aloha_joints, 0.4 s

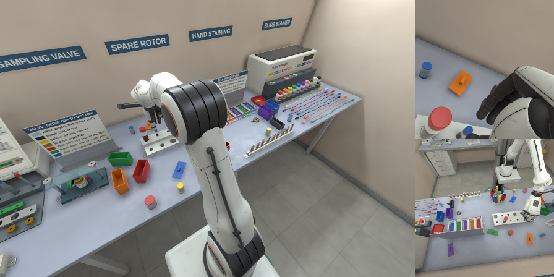R joints -2 22 93 -35 37 31, 749 -2 131, 0 0 -100, 94 -35 0, 32, tips 31 40 177, 30 92 178, 6 95 178, -14 57 94, -31 55 84. Torso joints 433. Base. Head -32 45. Camera 11 114 702, 60 -37 -70, -52 -85 0
[-0.043, 0.387, 1.631, -0.618, 0.654, 0.544, 0.23, 0.031, 0.040, 0.177, 0.030, 0.092, 0.178, 0.006, 0.095, 0.178, -0.014, 0.057, 0.094, -0.031, 0.055, 0.084, 0.433, 0.000, 0.000, 0.000, -0.551, 0.781]

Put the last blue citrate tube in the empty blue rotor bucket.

[-0.042, 0.415, 1.665, -0.646, 0.591, 0.614, 0.23, 0.031, 0.040, 0.177, 0.030, 0.091, 0.178, 0.006, 0.095, 0.178, -0.014, 0.057, 0.094, -0.030, 0.056, 0.084, 0.433, 0.000, 0.000, 0.000, -0.551, 0.781]
